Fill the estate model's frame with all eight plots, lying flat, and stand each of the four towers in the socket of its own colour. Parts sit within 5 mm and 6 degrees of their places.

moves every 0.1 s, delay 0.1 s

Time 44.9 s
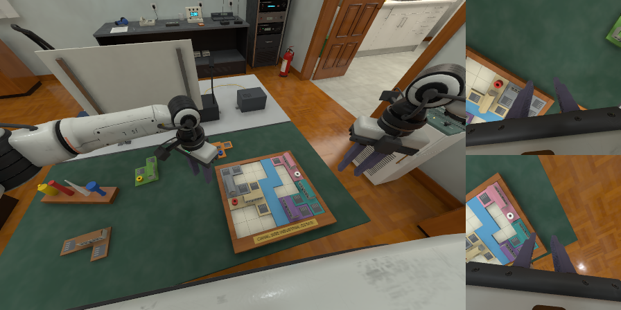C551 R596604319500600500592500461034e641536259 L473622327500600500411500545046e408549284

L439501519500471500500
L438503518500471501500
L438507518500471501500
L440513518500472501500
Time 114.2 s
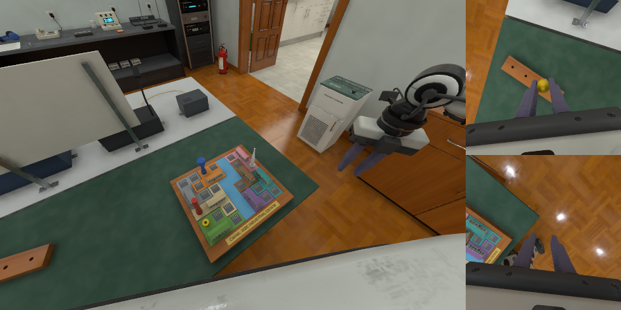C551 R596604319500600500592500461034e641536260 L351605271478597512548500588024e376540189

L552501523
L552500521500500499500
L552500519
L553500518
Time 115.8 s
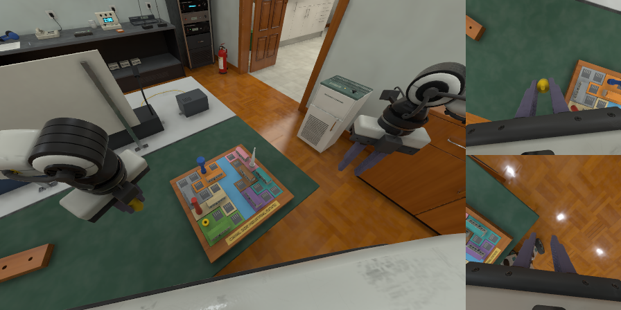C551 R596603319500600500592500461034e641536260 L450605293477597511547501588024e392533272

L557500498500499499500
L557502495e554501537
L555506494e552501530
Re500502500 L544516495e544509520
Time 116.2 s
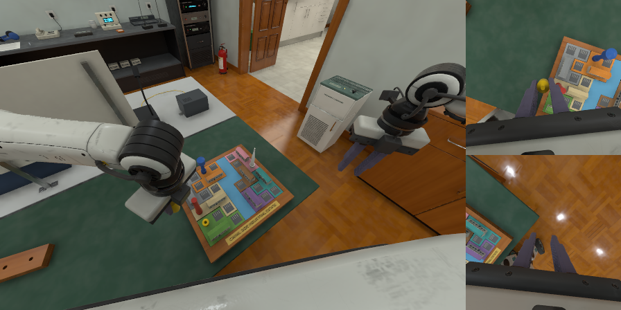C551 R596604319500600500592500461034e641537260 L472606291477597511546501589024e416535289

L531527496
L516532498
L505532499
L501523500
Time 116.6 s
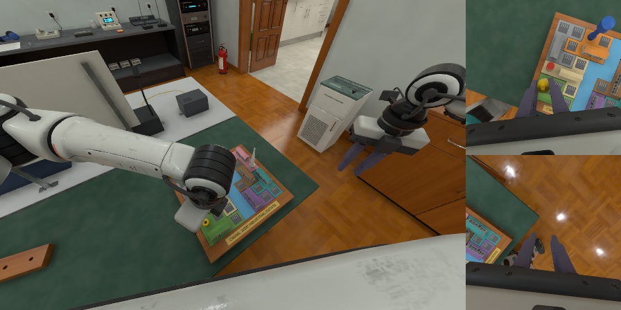C551 R596604319500600500592500461034e641536260 L484619290477597511546501589024e426542292

L500512500
L500505500
hold
hold
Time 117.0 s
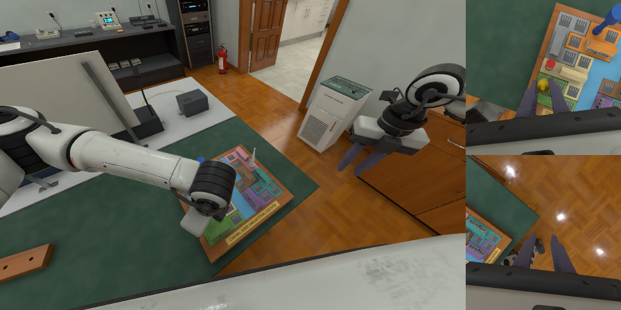C551 R596604319500600500592500461034e641536260 L484623290478597511546500589024e426544292

hold
L499501500
L499503500
L500505499
L500505499
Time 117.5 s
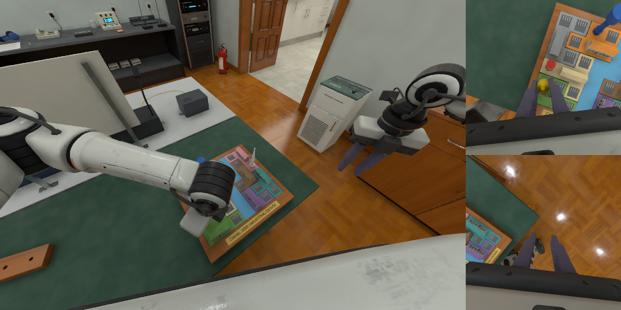C551 R596604319500600500592500461034e641536260 L484624289478597511546500589024e426544292

L500505500
L500505500
L500506500
L500506500
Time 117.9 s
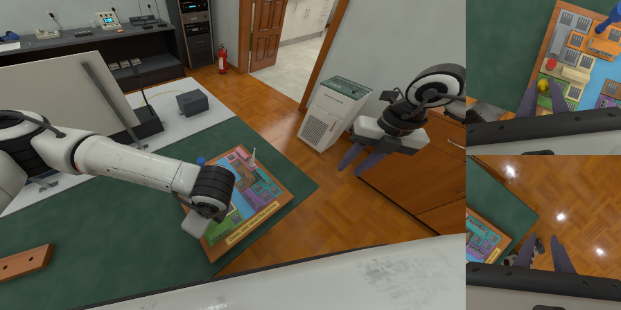C551 R596604319500600500592500461034e641536260 L484626289478597511546500589024e426546292

L500504500
L500502500
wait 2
R500500500500500500540 L500500500500500500510
R500500500500500500540
R500500500500500500540
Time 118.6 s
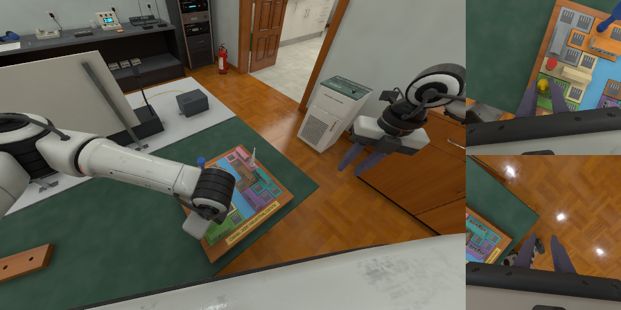C551 R596604319500600500592500461034e641536260 L484627289478597511546500589024e426546292

R500500500500500500540
R500500500500500500540
R500500500500500500540
R500500500500500500525
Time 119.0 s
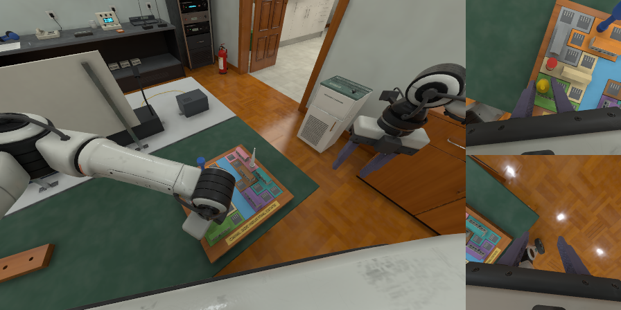C551 R596604319500600500592500461074e641536260 L484627289478597511546500589034e426546292

hold
hold
hold
hold
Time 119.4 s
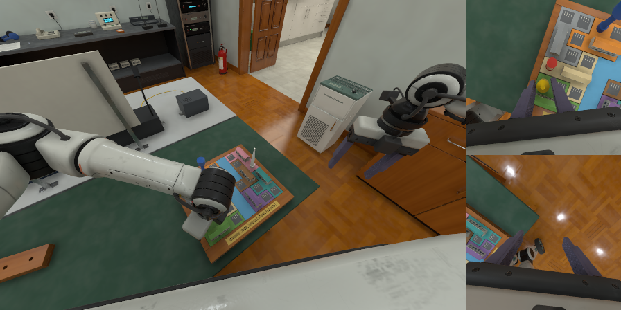C551 R596604319500600500592500461099e641536260 L484627289478597511546500589034e426546292

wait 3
L500498500500500500540
L500493500500500500540
L500483500500500500540
L499471500500500500540
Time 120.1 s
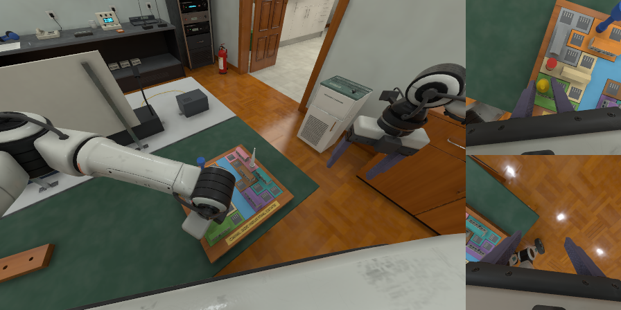C551 R596604319500600500592500461099e641536260 L484625289478597511546500589044e426544292

L494462499500500500540
L485459497500500500525
L471458495
L456458493e457463477
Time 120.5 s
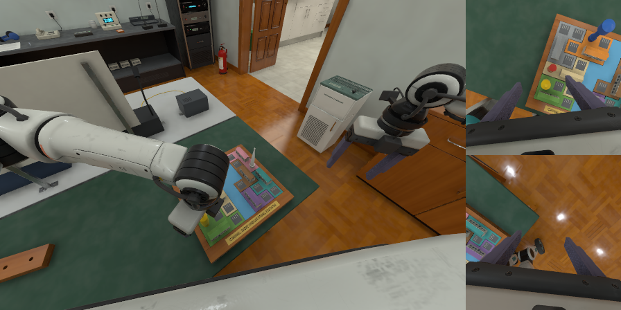C551 R596604319500600500592500461099e641536259 L479608289478597512546500589100e417534289

L450459491e449460467
L451460491e451471461
L462468493
L477479496
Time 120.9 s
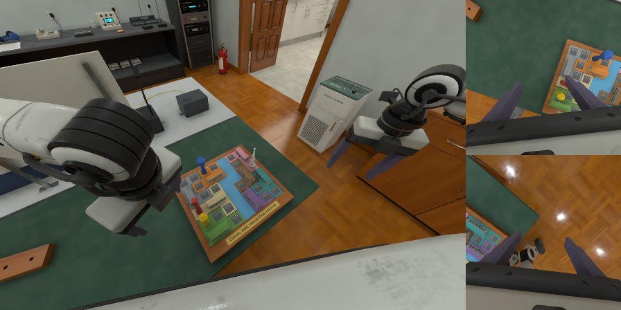C551 R596604319500600500592500461099e641536260 L459590285479597512546499589100e396521274

L489490499
L497496500
hold
hold
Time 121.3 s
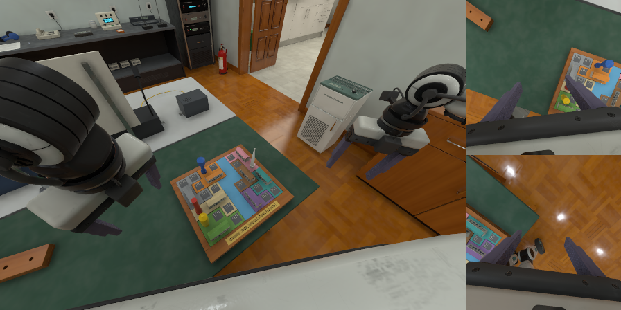C551 R596604319500600500592500461099e641536260 L454586284478597511546500589100e394520271

hold
hold
hold
hold
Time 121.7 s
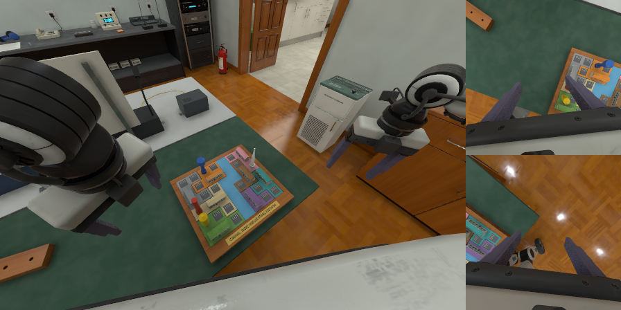C551 R596604319500600500592500461099e641536260 L454586284478597511546500589100e394520271

hold
hold
hold
hold
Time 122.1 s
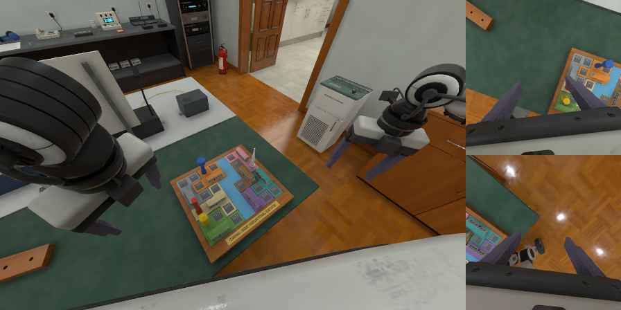C551 R596604319500600500592500461099e641536260 L454586284478597511546500589100e394520272

done
